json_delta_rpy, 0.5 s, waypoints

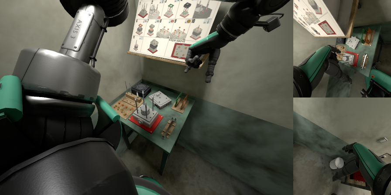R 378 -440 403, 0 0 -100, 100 0 0, 96, tips 15 -12 123, 21 106 124, 4 106 125, -13 107 122, -28 104 102. L 452 169 364, -34 -1 -94, -47 -87 17, 72, tips 15 12 123, 15 -105 124, 6 -43 75, -10 -40 70, -21 -38 62. Base. Head 45 39. Camera 86 60 553, 51 54 -66, 70 -71 -4

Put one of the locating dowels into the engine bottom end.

{"right": {"position": {"x": 0.1, "y": 0.0, "z": 0.0}}, "left": {"position": {"x": -0.4, "y": 34.1, "z": -2.0}, "rotation": {"roll": 0.5, "pitch": -2.1, "yaw": -6.3}, "grip": 0.50, "thumb": {"thumb_x": -0.1, "thumb_y": -15.5, "thumb_z": 1.8}, "index": {"index_x": 0.0, "index_y": 20.1, "index_z": 1.8}, "middle": {"middle_x": 0.1, "middle_y": 0.1, "middle_z": -1.2}, "ring": {"ring_x": 0.0, "ring_y": 0.0, "ring_z": -3.4}, "little": {"little_x": 0.1, "little_y": -1.0, "little_z": -2.4}}, "base": {"forward": 0.0, "left": 0.1, "turn_left": 0.0}, "head": {"pan": 0.1, "tilt": 0.0}}
